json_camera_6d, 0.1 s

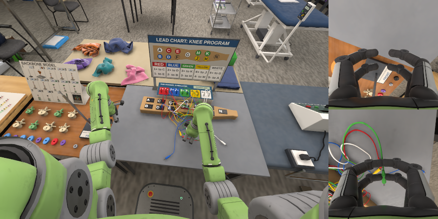R 144 160 769, -9 57 81, -45 71 -55, 0, tips 18 -5 129, 18 4 129, -18 10 128, -18 -9 128. L -309 53 814, 0 58 82, 28 78 -55, 20, tips 19 18 131, 18 -18 130, -18 -18 131, -18 17 131. Base. Camera 1541, 0 -58 -82
{"right": {"position": [0.144, 0.160, 0.769], "rotation": [0.888, 0.416, -0.193, -0.450, 0.706, -0.547], "gripper": 0.000, "thumb": [0.018, -0.005, 0.129], "index": [0.018, 0.004, 0.129], "middle": [-0.018, 0.010, 0.128], "ring": [-0.018, -0.009, 0.128]}, "left": {"position": [-0.309, 0.053, 0.814], "rotation": [0.959, -0.234, 0.162, 0.284, 0.783, -0.553], "gripper": 0.020, "thumb": [0.019, 0.018, 0.131], "index": [0.018, -0.018, 0.130], "middle": [-0.018, -0.018, 0.131], "ring": [-0.018, 0.017, 0.131]}, "base": [0.000, 0.000, 0.000]}

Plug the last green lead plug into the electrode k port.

{"right": {"position": [0.165, 0.136, 0.769], "rotation": [0.709, 0.667, -0.230, -0.666, 0.524, -0.531], "gripper": 0.000, "thumb": [0.018, 0.011, 0.116], "index": [0.018, -0.021, 0.108], "middle": [-0.018, -0.015, 0.110], "ring": [-0.018, 0.016, 0.110]}, "left": {"position": [-0.309, 0.053, 0.814], "rotation": [0.959, -0.233, 0.163, 0.284, 0.783, -0.553], "gripper": 0.019, "thumb": [0.019, 0.018, 0.131], "index": [0.018, -0.018, 0.130], "middle": [-0.018, -0.018, 0.131], "ring": [-0.018, 0.017, 0.131]}, "base": [0.000, 0.000, 0.000]}
